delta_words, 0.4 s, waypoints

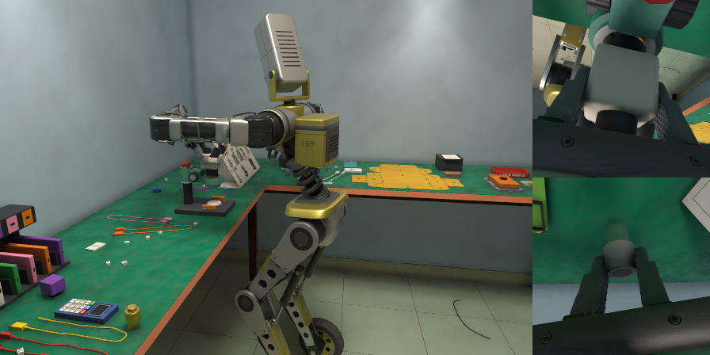R 28 473 2231, -18 82 54, -95 0 -31, 27. L -236 331 1514, 52 85 -12, 21 1 98, 58. Base. Camera 540, 0 26 97, 100 1 0

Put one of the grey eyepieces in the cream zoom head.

R right 0 close 10 L right 1 down 8 tipright 2 close 10 B500500500
